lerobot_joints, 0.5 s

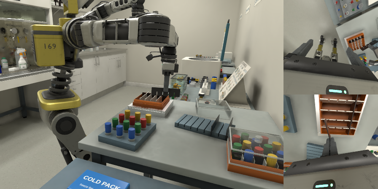R joints 98 73 -103 119 -89 85 82, 364 -307 116, -2 1 -100, 58 81 0, 1. L joints 119 18 -91 89 118 -98 73, 402 27 326, 0 0 -100, 0 -100 0, 110. Torso joints 439. Base. Camera -175 -983 337, 50 82 -28, 86 -51 3
{"right_j1.pos": 98.2, "right_j2.pos": 73.2, "right_j3.pos": -103.0, "right_j4.pos": 119.4, "right_j5.pos": -89.1, "right_j6.pos": 84.6, "right_j7.pos": 81.6, "right_grip.pos": 1, "left_j1.pos": 119.2, "left_j2.pos": 17.5, "left_j3.pos": -90.8, "left_j4.pos": 88.9, "left_j5.pos": 117.8, "left_j6.pos": -98.3, "left_j7.pos": 73.1, "left_grip.pos": 100, "t1.pos": 439.1, "forward.pos": 0.0, "left.pos": 0.0, "turn_left.pos": 0.0}

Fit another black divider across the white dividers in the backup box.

{"right_j1.pos": 99.5, "right_j2.pos": 61.9, "right_j3.pos": -105.7, "right_j4.pos": 125.2, "right_j5.pos": -88.6, "right_j6.pos": 80.4, "right_j7.pos": 113.6, "right_grip.pos": 0, "left_j1.pos": 119.3, "left_j2.pos": 17.5, "left_j3.pos": -90.7, "left_j4.pos": 88.7, "left_j5.pos": 117.9, "left_j6.pos": -98.4, "left_j7.pos": 73.1, "left_grip.pos": 100, "t1.pos": 437.7, "forward.pos": 0.0, "left.pos": 0.0, "turn_left.pos": 0.0}
